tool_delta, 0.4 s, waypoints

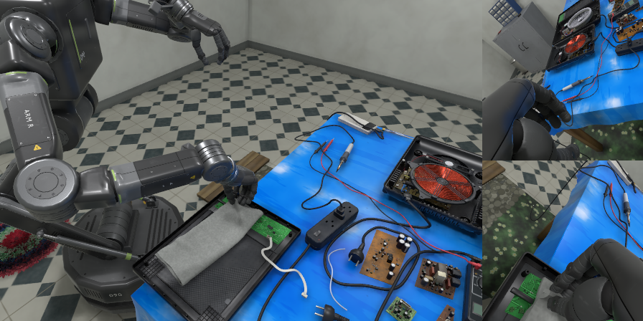R -16 624 604, -3 100 -4, 63 5 77, 0, tips 16 35 126, 21 50 126, 4 48 126, -12 47 121, -27 49 109. L -84 342 888, 17 98 -5, -96 17 24, 28, tips 15 -25 124, 21 -68 125, 4 -68 125, -12 -69 122, -28 -71 109. Camera 667, 0 63 78, 100 0 0

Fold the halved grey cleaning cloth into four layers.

R502503503500500500500t500520493i499491497m500497498r500502501l499502500 L500500500t500500500m500499500r500500500l500500501
